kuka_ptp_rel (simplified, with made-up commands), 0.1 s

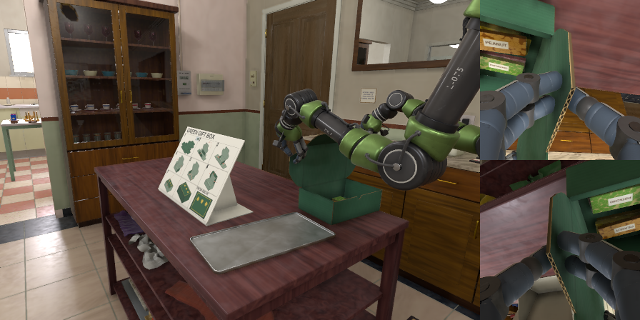R joints 3 11 104 13 -66 -156, 624 -161 197, 18 45 -87, -96 28 -5, 0, tips 0 -9 146, 12 6 147, -12 10 147. L joints 3 13 102 15 -66 -159, 633 155 197, 16 -46 -88, 97 23 5, 0, tips 0 8 146, 12 -6 146, -12 -10 147. Torso joints 694. Base. Camera -118 848 431, 83 -51 -24, -53 -85 1

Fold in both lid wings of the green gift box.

R: PTP_REL {A1 0.00, A2 -0.02, A3 0.05, A4 0.00, A5 -0.01, A6 0.00}
R: GRIP(0.0)
R: SET_thumb({thumb_x 0.0, thumb_y 7.7, thumb_z -6.6})
R: SET_index({index_x 0.0, index_y -6.0, index_z -4.1})
R: SET_middle({middle_x 0.0, middle_y -6.0, middle_z -4.1})
L: PTP_REL {A1 0.00, A2 -0.02, A3 0.05, A4 0.00, A5 -0.01, A6 0.00}
L: SET_thumb({thumb_x 0.0, thumb_y -3.2, thumb_z -2.6})
L: SET_index({index_x 0.0, index_y 2.5, index_z -1.6})
L: SET_middle({middle_x 0.0, middle_y 2.7, middle_z -1.4})
